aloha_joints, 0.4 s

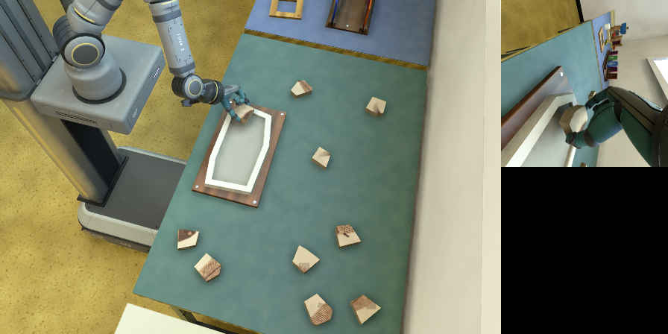R joints -44 39 -45 134 -53 -56 -12, 459 73 57, 56 -14 -82, 23 97 0, 31, tips 13 9 105, 13 67 105, 5 38 53. Torso joints 568. Base. Camera 681 -627 1025, -13 47 -87, 96 27 0
[-0.770, 0.687, -0.793, 2.346, -0.920, -0.984, -0.208, 0.38, 0.013, 0.009, 0.105, 0.013, 0.067, 0.105, 0.005, 0.038, 0.053, 0.568, 0.000, 0.000, 0.000]

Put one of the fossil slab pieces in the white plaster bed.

[-0.751, 0.726, -0.773, 2.329, -0.905, -1.002, -0.218, 0.20, 0.014, 0.030, 0.101, 0.015, 0.047, 0.101, 0.005, 0.038, 0.053, 0.568, 0.000, 0.000, 0.000]
